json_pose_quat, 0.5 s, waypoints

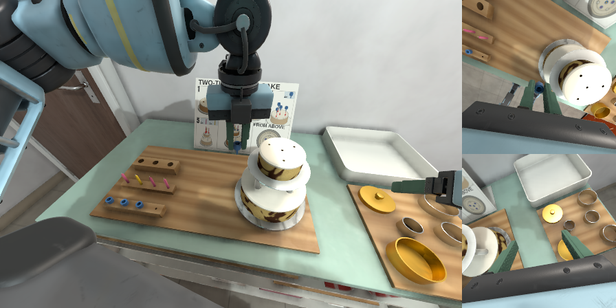R 477 -266 225, 60 0 -80, -1 -100 -1, 88. L 465 106 255, 0 0 -100, 39 -92 0, 18. Base. Head 20 43. Camera 206 28 473, 69 25 -68, 34 -94 0
{"right": {"position": [0.477, -0.266, 0.225], "rotation": [0.002, -0.948, 0.007, -0.318], "gripper": 0.088}, "left": {"position": [0.465, 0.106, 0.255], "rotation": [0.000, -0.980, -0.201, -0.001], "gripper": 0.018}, "base": [0.000, 0.000, 0.000], "head": [0.346, 0.750]}

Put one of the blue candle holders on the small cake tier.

{"right": {"position": [0.477, -0.266, 0.226], "rotation": [0.003, -0.948, 0.007, -0.318]}, "left": {"position": [0.522, 0.008, 0.269], "rotation": [-0.001, -0.980, -0.200, -0.003], "gripper": 0.012}, "head": [0.345, 0.750]}
